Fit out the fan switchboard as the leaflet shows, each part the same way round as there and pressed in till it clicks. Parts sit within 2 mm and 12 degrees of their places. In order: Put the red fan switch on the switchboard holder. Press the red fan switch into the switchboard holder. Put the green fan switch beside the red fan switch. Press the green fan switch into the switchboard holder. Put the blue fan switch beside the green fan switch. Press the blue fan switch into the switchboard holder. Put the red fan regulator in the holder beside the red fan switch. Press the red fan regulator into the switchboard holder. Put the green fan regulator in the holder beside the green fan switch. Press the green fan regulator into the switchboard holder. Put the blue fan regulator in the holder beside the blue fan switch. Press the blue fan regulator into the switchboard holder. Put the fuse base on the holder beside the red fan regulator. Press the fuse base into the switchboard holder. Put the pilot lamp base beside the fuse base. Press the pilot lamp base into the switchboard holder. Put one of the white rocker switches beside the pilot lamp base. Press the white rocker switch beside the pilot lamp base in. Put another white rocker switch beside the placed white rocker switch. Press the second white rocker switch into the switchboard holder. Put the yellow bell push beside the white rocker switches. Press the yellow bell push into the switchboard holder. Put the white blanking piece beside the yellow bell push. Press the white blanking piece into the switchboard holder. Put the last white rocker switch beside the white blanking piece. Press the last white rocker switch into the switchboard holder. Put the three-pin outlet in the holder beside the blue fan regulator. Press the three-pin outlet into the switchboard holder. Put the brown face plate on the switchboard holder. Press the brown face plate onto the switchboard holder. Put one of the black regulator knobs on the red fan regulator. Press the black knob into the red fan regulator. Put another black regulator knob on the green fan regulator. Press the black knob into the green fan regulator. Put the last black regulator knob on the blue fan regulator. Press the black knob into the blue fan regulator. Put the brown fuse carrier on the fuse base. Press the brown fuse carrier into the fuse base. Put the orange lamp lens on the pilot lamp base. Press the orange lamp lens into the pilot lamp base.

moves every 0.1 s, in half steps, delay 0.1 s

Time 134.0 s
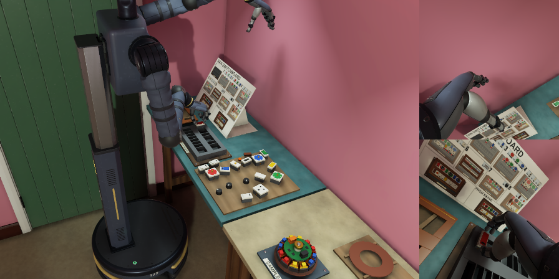C534 R500740642507600503591492542031t515523624i524569625m506569625r490540566l479540559e471703549 L564618638500600500408500460096t515512623i521394624m504394625r487393622l472396602e487601679

Rt500503500i500496500m500496500
Ri499499500m500499500
Rt501507498i499495499m500495499r500500499
Rt500502500i500499500m500499500r500499500
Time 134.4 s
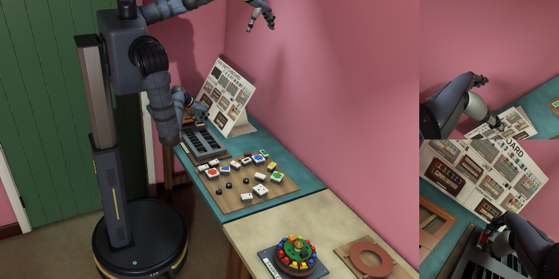C534 R500740642507600503591492542019t515529624i524563625m506563625r490540566l479540559e471703549 L564618638500600500408500460096t515512623i521394624m504394625r487393622l472396602e487601679

Rt500506499i500496499m500497499r500500499
Rt499498501i500502501m500502501r500500501
R500502500i500502500
hold
Rt500499500m500501500
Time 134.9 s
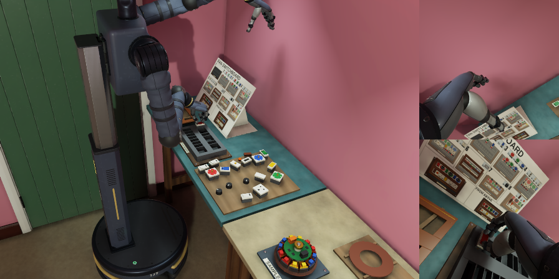C534 R500740642507600503591492542015t515532624i524562625m506562626r490540566l479540559e471703549 L564618638500600500408500460096t515512623i521394624m504394625r487393622l472396602e487601679

R500502500
R500504500
R500506500
R500514500
R500524500
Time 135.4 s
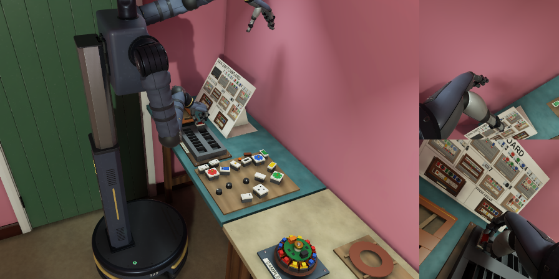C534 R500741642507600504591492542016t515531624i524562625m506562625r490540566l479540559e471703549 L564618638500600500408500460096t515512623i521394624m504394625r487393622l472396602e487601679

R500528500
R499528498
R499532498t501501500i500501501
R499530498
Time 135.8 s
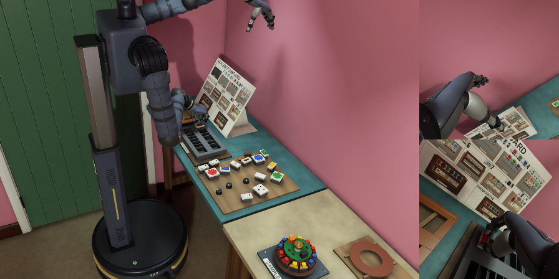C534 R500744642508600504591491542016t514531624i524562625m506562625r490540566l479540559e470703549 L564618637500600500408500460096t515512623i521394624m504394625r487393622l472396602e487601679

R499528498
Rt502502500i501502501
Rm500502501
Rt503502500i501503501m501503501 L505502506
R499526498t503497500i501508501m501508501
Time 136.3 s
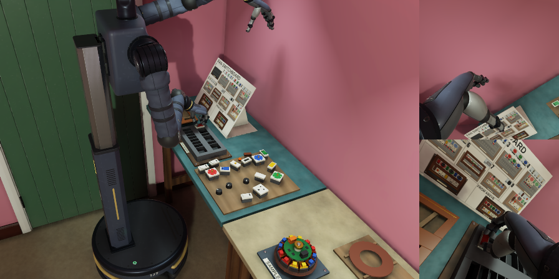C534 R500745642508600505590490541016t514530624i523561625m506561625r490540566l479540559e470703549 L564618637500600500408500460096t515512623i521394624m504394625r487393622l472396602e487601679

R499512498t503487500i501519501m501518501
R499494498t503478500i502527501m500527501
R502476499t502476500i501529500m500526500
R507460497500504500500t499491500i500508500m499508500e511498504
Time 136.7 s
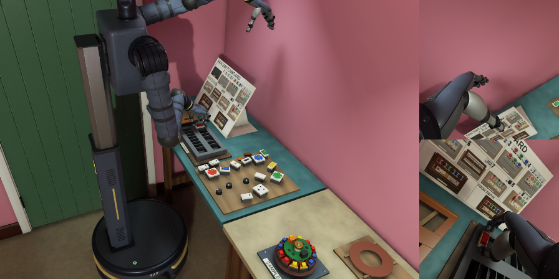C534 R499744642507600503591492542052t517515624i525582626m507582626r490540566l479540559e470703548 L564618638500600500408500460096t515512623i521394624m504394625r487393622l472396602e487601679

R533460476501520502500t498500500i499496500m499496500 L498498496
R563466456499538503500t498504500i499492500m500492500
R586478443499550503500t499503500m500495500
R597486438499554503500
